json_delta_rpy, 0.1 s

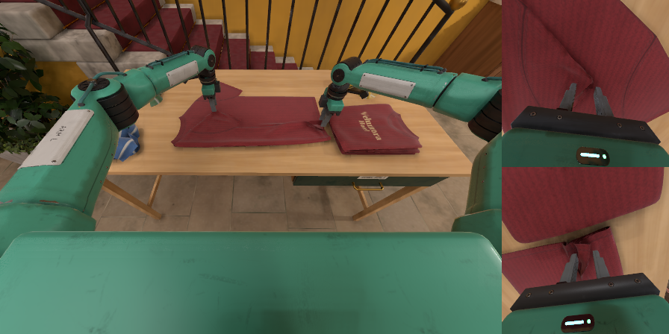R 682 -312 882, 0 0 -100, -100 6 0, 30. L 794 175 871, 0 -1 -100, 100 4 0, 35. Base. Head 0 57. Camera 127 -1 1384, 54 0 -84, 0 -100 0

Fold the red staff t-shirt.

{"right": {"position": {"x": -0.6, "y": 0.0, "z": -0.5}, "rotation": {"roll": -0.1, "pitch": 0.0, "yaw": 0.5}}, "left": {"rotation": {"roll": 0.1, "pitch": 0.1, "yaw": -0.4}}}
